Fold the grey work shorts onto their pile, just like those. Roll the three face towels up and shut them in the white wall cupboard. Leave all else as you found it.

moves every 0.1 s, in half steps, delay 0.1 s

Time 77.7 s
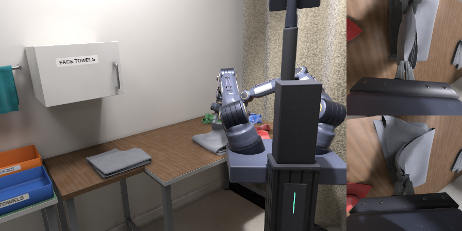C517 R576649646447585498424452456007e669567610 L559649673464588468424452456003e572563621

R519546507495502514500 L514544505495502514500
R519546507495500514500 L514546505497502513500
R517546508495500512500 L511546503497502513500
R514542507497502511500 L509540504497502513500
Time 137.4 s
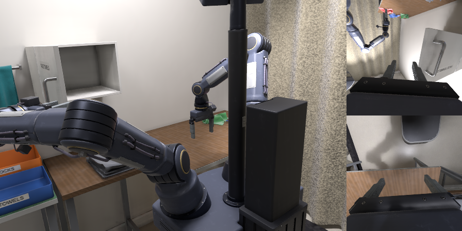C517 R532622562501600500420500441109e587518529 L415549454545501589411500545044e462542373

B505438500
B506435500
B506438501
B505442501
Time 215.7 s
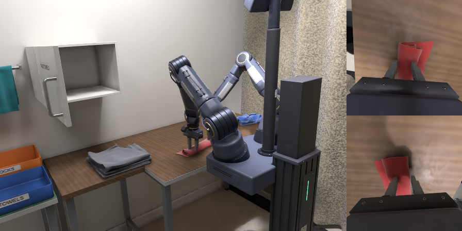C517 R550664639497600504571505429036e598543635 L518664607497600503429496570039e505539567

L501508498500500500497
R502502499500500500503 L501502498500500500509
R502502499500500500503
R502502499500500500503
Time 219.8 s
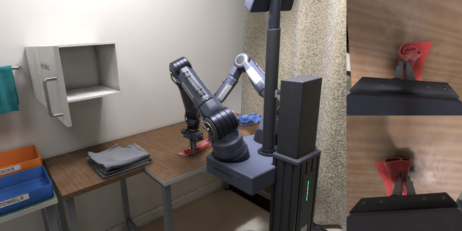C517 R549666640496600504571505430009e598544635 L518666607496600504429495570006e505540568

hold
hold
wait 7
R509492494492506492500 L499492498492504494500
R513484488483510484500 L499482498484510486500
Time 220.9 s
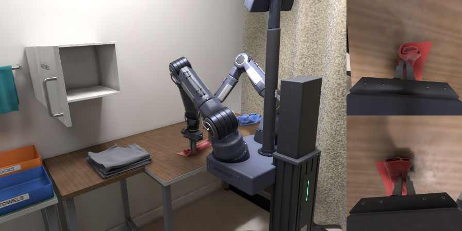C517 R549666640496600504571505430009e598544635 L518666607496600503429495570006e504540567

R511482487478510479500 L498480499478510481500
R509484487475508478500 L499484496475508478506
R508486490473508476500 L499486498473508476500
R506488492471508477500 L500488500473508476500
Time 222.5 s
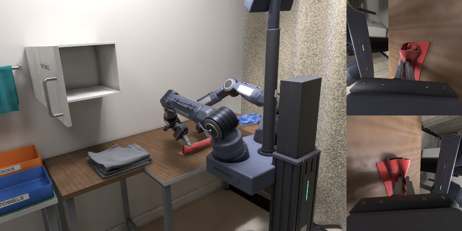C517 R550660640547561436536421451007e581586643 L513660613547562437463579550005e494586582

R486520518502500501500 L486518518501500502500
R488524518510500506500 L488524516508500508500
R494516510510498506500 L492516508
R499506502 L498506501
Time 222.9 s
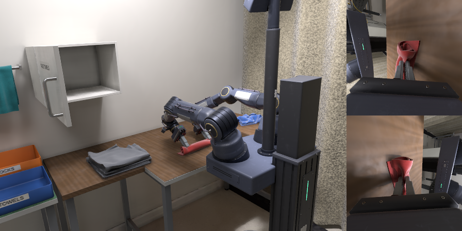C517 R547664644546563437537422449007e578591641 L510664617546563438462577551005e496591584

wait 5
L501500498
hold
hold
R497494503505500505500 L499492502505502503500
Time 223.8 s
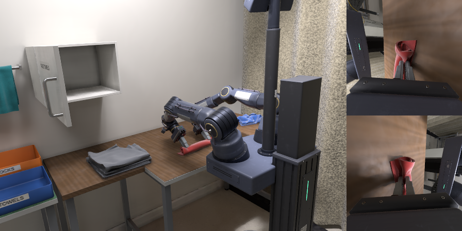C517 R547664644546564438538423449007e578591641 L510664617546564438462577551005e496591584

R492488510508500508500 L494486508510502506500
R490488515511502509500 L489486513513500509500
R490494515513502509500 L490494515511500509500
R488502516515500508500 L488500518513500511500
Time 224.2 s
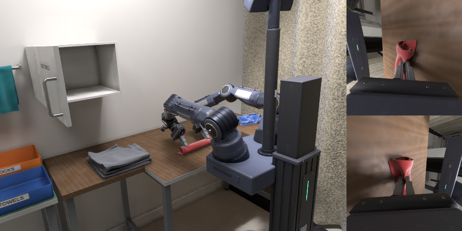C517 R545663646543569442541428445007e579587642 L509663619543569442459572556005e495586584

R486506518515500510500 L488506518515500510500
L491504511
hold
hold
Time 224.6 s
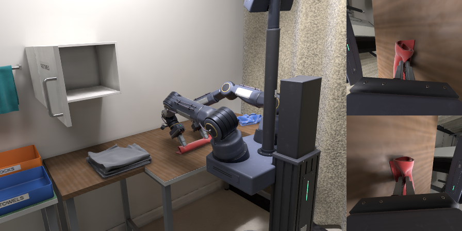C517 R542664649539575447545434439007e579585642 L506663622539576448455565561005e495584583

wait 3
R501500498
hold
hold
R501494496500498500515 L503494495500500500517
R502488493 L505490495
L503490495
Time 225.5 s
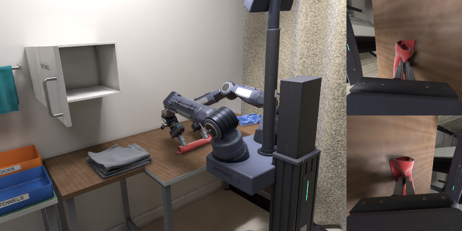C517 R543663649539575447545434440014e580584642 L507663622539575447455566561005e495583583

R500494500502500501500 L499494498502500501500
R493490512512500507500 L491488511511500509500
R483478523521500515500 L483478523521500515500
R484470519526500520500 L487470520526500520500
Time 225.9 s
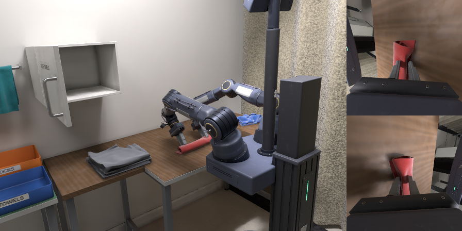C517 R541660651535581453548441435022e581579642 L505660624535581453452559565022e494578582

R494468508529500521500 L494468508528500519500
R500464500529500521500 L500466500529500521500
R501464498528500519538 L501464498528500519538
R503472495526500520500 L505472495526500520500
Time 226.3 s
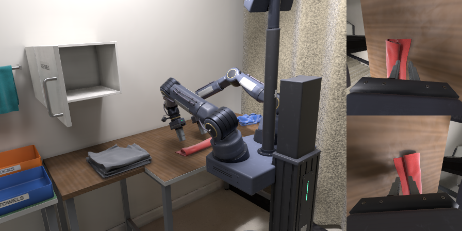C517 R540654652523593471556463426022e589561641 L504654625522593470445537575022e493561574

R506478492526500520500 L506478492526500520500
R514482484526500520500 L512482484526500520500
R518484476526500520500 L517484477528500519500
R525488468528500519500 L522488467528500519500
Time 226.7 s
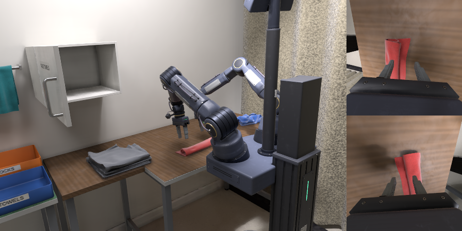C517 R542650649509599489559486421059e598546637 L506650623508599488441514579060e495546565

R526492466526500518500 L525492464526500518500
R518494474516500512500 L518494476515500510500
R508496490 L508496490505500505500
hold
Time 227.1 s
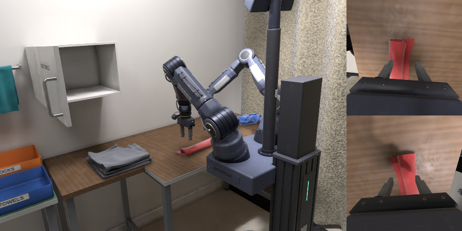C517 R546649645500600501560501420060e603538632 L510649618500600500440500580060e498538560

hold
hold
hold
R505504486500498500496 L514504490500500500496
R508510475 L526510481500498500500
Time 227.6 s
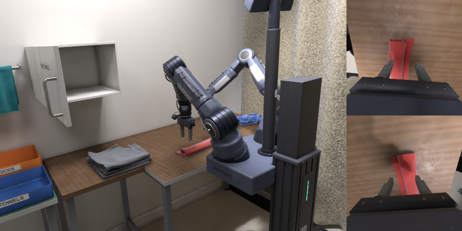C517 R545649645500600500560500420060e602538632 L510649618499600500440500580060e499538560

R511514470500496500500 L531514475500496500500
R511514472500496500500 L527516476
R510518477500496500500 L524518481499496498496
R509520479500496500496 L518520483
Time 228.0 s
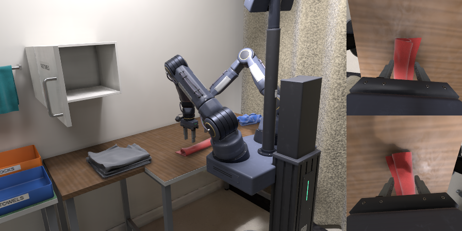C517 R547652639500600500562500422056e601537631 L515652613500600500439500579052e501537561

R508522483 L513522486500498500496
R507522488500498500496 L509524489500498500500
R506526492 L508526492500498500496e493516514
R504530493500500500496 L506528492e493518514
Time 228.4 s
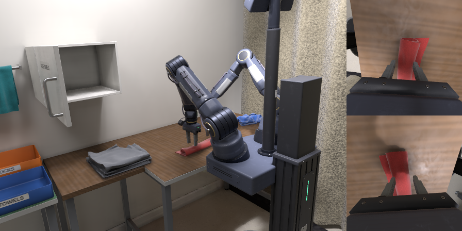C517 R549657636500600500563500423048e599539631 L518657611500600500437500578044e501539564

R502534493 L504532493500500500496e496520518
R503532495500500500496 L503532495e501520520
R503518497 L501520498500500500496
R502506499500500500496
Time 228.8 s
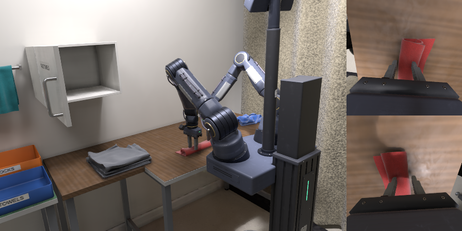C517 R549664636500600500563500423040e596542633 L518664610500600499437500578036e501542567

R501500498 L502500499502500499496
R501500498500500500496
L501498498500500500496
R502500499500500500496
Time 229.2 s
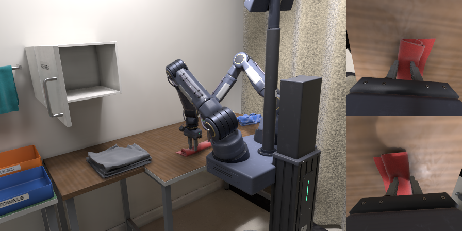C517 R549664635500600500563500423032e596542633 L518664610500600500437500577028e501542567

L501498498500500500496
R499498498500500500496
R499498498 L499500498500500500496
R499498498500500500496 L500500500
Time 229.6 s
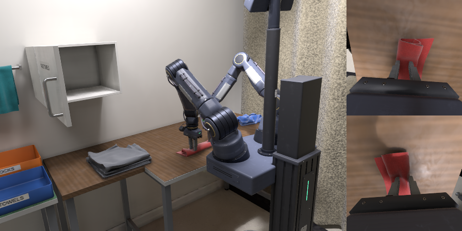C517 R549664636500600500563500423024e596542633 L518664610500600500437500577020e501542567

L498500501500500500496
R502500499500500500496
L499500498500500500496
R501500498500500500496
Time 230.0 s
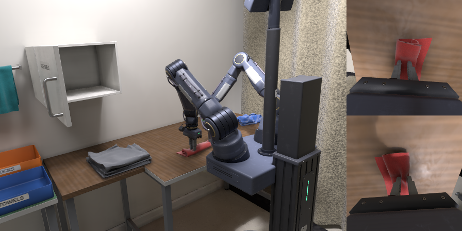C517 R549664636500600500563500423017e596542633 L518664610500600500437500578012e501542567

L501500498500500500497
R501498498500500500496
R500500500 L500498500500500500497
R496500507501500502497 L495498505
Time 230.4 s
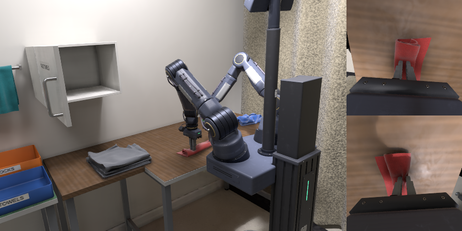C517 R549664635500600500564500423011e596542633 L518664610500600500437500578003e501542567

R491500513 L493500512
R490500515 L490500515
R489500513 L489500513
R489500513500500500497 L489500513
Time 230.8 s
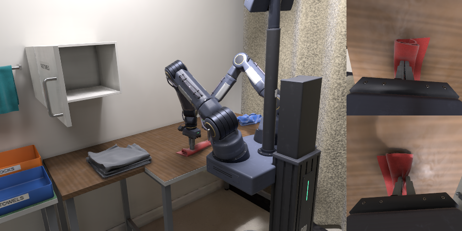C517 R548664638500600500564500423009e596544634 L516664613501600500437500578002e500544568

R491500513500500500506 L491500513
R490500515500502500506 L491500513
R489500513 L489498513
R489500513 L489500513
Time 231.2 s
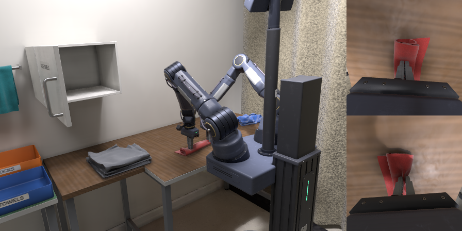C517 R545664641500600499563500422009e595546635 L514664616501600500437500578002e499545568

R491500513502500499506 L489500513501500502500
R490500515 L491500513
R491500513500500500500 L493498512
hold
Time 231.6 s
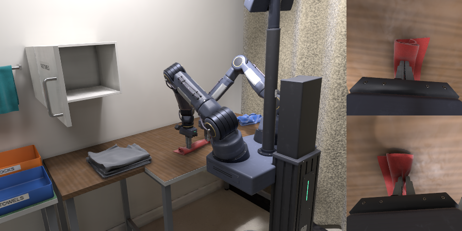C517 R543664644500600500563500422008e594547636 L512664619500600500437500578002e498547569

hold
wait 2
L500500500
hold
hold
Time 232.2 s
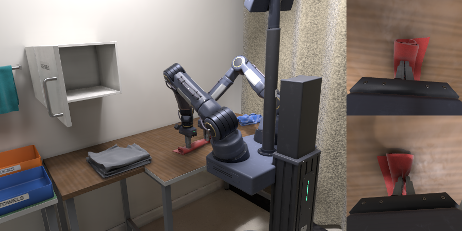C517 R542664645500600500563500422008e595547636 L512665620500600500437500578002e498547569

R500500500500500500522 L499496498500500500528
L499494498
R501498498
R501496498 L501494498
R501482502 L499482498
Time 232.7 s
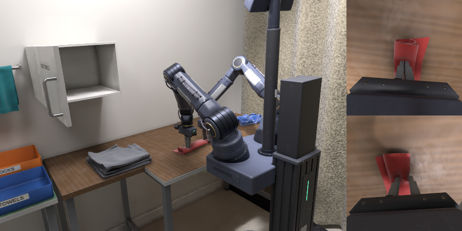C517 R542664645500600499563500422030e595547636 L511664620500600500437500578016e498547569

R501468504 L496472501
R504470505 L494474500
R504482507 L489484499
R504494514499500498500 L486494502498500499500
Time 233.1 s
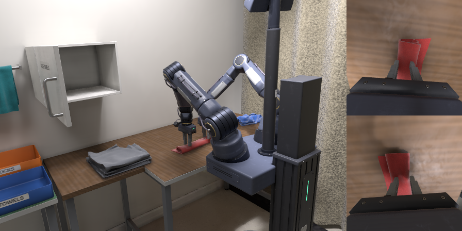C517 R543659646500600500563500422030e597545635 L510659620500600500437500578030e498544566

R503498520498500499500 L482498503497500497500
R503500526498500499500 L478500502
R504500530498498499500 L474500503498498499500
R506500536497498497500 L468500503498498499500
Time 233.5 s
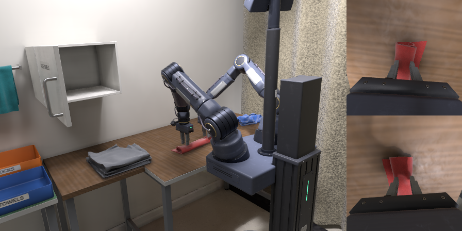C517 R543659651501600498563498422030e598547638 L506659620501600498437502577030e495546566

R505500542 L462500506498500499500
R504502546499500498500 L458500505498500499500
R506502546499500498500 L460500505497500497500
R506500531 L472500503
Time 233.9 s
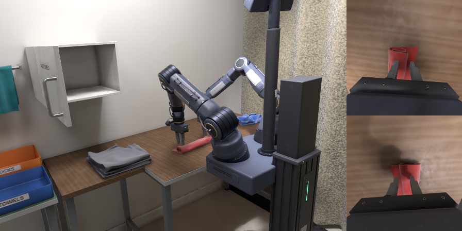C517 R544660660503600497564496423030e599551641 L498659622503600496436505577030e491550565

hold
R502498499500500500500
L501498498
R499500498
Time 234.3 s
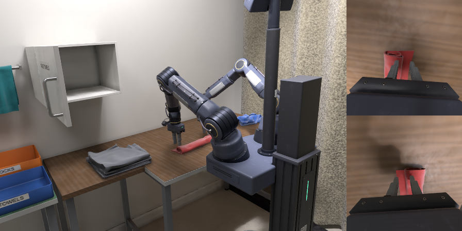C517 R544660662503600496564495423030e600552641 L496659622504600496437506577030e490550564

R499500498
hold
R500498500 L502498499
L504496499
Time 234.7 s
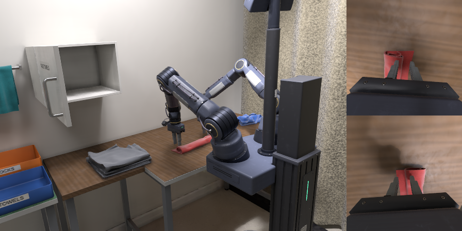C517 R544660663503600496564495423030e599552641 L496660622504600496436506577030e490550564

R499498498
R499498498
hold
hold
R493500504 L489502505
